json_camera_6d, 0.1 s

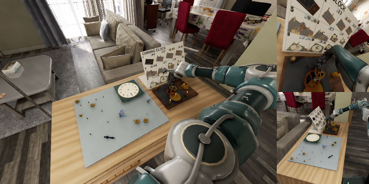R 242 -80 814, -1 64 77, 8 -77 64, 4, tips 14 35 125, 24 53 126, 6 54 126, -10 42 57, -21 41 52. Base. Head -49 47. Camera 645, 0 -68 -73
{"arm": {"position": [0.242, -0.080, 0.814], "rotation": [-0.997, -0.063, 0.045, 0.077, -0.767, 0.638], "gripper": 0.004, "thumb": [0.014, 0.035, 0.125], "index": [0.024, 0.053, 0.126], "middle": [0.006, 0.054, 0.126], "ring": [-0.010, 0.042, 0.057], "little": [-0.021, 0.041, 0.052]}, "base": [0.000, 0.000, 0.000], "head": [-0.849, 0.822]}

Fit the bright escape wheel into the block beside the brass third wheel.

{"arm": {"position": [0.243, -0.080, 0.814], "rotation": [-0.997, -0.062, 0.045, 0.077, -0.767, 0.637], "gripper": 0.000, "thumb": [0.016, 0.043, 0.123], "index": [0.022, 0.047, 0.124], "middle": [0.006, 0.052, 0.124], "ring": [-0.011, 0.042, 0.058], "little": [-0.021, 0.041, 0.053]}, "base": [0.000, 0.000, 0.000], "head": [-0.847, 0.822]}
